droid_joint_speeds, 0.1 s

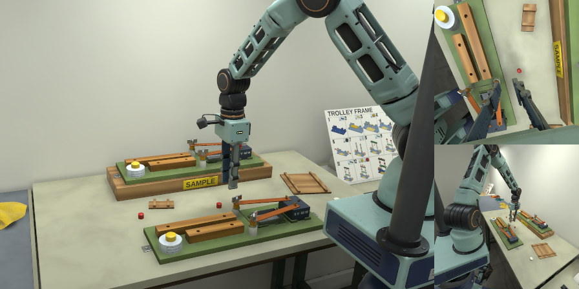R joints -52 35 -30 108 24 44 100, 439 225 116, -1 -1 -100, 100 0 -1, 33. Torso joints 375. Base. Camera -541 729 627, 85 -40 -35, -41 -91 4

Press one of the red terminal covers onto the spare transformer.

[0.30, 0.45, 0.13, -0.48, 0.13, 0.04, -0.15, 0.76, 0.000, 0.000, 0.000, 0.00]
